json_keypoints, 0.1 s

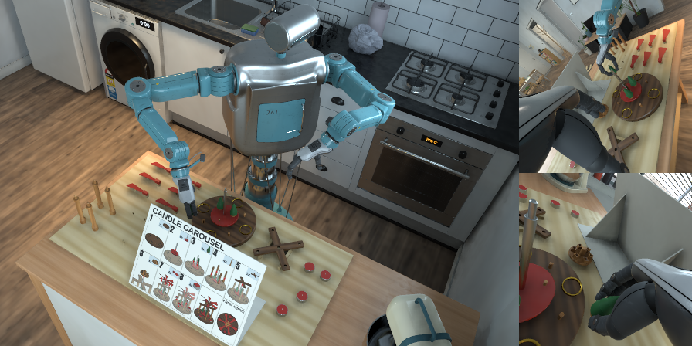R 417 -433 1016, 2 13 -99, 99 -14 0, 21, tips 15 29 125, 23 65 125, 6 66 125. L 478 -48 1181, 0 0 -100, -5 100 0, 96, tips 15 12 123, 21 -106 124, 4 -106 125. Base. Camera 1460 -623 2264, -66 27 -70, 31 95 8
{"right": {"points": [415.5, -449.4, 1134.6, 397.0, -430.4, 1015.8, 438.0, -436.3, 1015.7], "thumb": [15.3, 28.6, 124.6], "index": [23.5, 64.5, 125.0], "middle": [6.2, 65.6, 125.0]}, "left": {"points": [478.3, -48.0, 1301.2, 474.7, 10.0, 1181.3, 480.9, -105.9, 1181.2], "thumb": [15.2, 12.0, 123.1], "index": [21.2, -105.7, 124.2], "middle": [4.1, -106.2, 125.3]}, "base": [0.0, 0.0, 0.000]}

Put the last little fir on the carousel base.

{"right": {"points": [432.4, -398.2, 1140.4, 419.5, -380.6, 1021.6, 446.2, -381.3, 1021.6], "thumb": [15.8, 38.6, 121.8], "index": [23.1, 60.4, 124.1], "middle": [6.0, 61.5, 123.6]}, "left": {"points": [478.3, -47.9, 1301.2, 474.8, 10.0, 1181.3, 480.9, -105.8, 1181.2]}}
